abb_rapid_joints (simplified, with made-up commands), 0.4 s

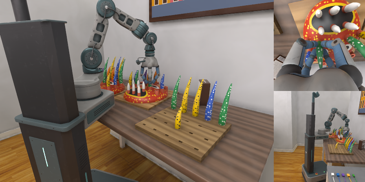R joints -21 76 14 115 -1 50 -70, 416 -220 926, 1 0 -100, 96 27 1, 20, tips 0 -19 157, 20 0 158, 0 20 157, -19 0 158. Torso joints 587. Base. Camera -567 -506 1203, 88 34 -32, 35 -94 -3
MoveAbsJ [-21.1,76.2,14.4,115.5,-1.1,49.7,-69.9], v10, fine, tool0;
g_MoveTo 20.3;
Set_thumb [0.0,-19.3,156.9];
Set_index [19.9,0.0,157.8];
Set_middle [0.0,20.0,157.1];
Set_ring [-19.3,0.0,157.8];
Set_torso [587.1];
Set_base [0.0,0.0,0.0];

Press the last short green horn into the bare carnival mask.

MoveAbsJ [-20.6,74.9,11.5,113.2,-0.2,55.2,-69.7], v80, fine, tool0;
g_MoveTo 34.9;
Set_thumb [0.0,-27.3,156.9];
Set_index [27.0,0.0,156.9];
Set_middle [0.0,27.2,156.2];
Set_ring [-27.3,0.0,156.8];
